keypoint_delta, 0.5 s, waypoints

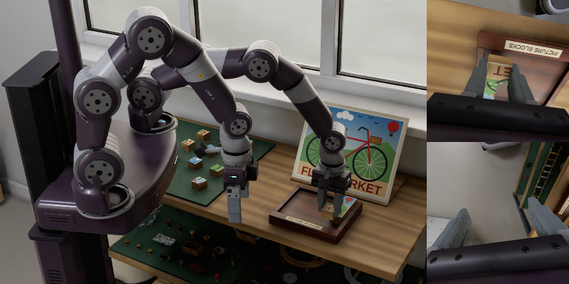R 12 834 1224, 0 100 0, 21 0 98, 94. L 263 1001 1430, -1 100 0, -83 -1 56, 35. Base. Camera 1085, -3 48 88, 100 6 0

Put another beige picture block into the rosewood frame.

R500500500 L504506497508500495496499504 B500500500
